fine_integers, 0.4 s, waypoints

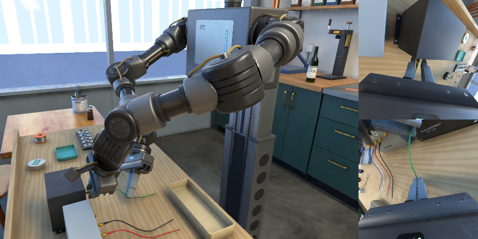R 530 153 26, 51 55 -66, 31 -83 -46, 1. L 635 150 72, 19 -52 -84, -4 -85 52, 15. Base. Camera 758 802 512, -49 -80 -34, -86 52 2
52977,15335,2579,-24396,-2060,-8123,97,63506,15012,7200,25812,168,2576,1541,0,0,0

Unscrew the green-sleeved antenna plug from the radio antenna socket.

53004,15246,2573,-24385,-2047,-8127,0,63650,14854,7254,31838,-817,3295,1541,14,-1,2
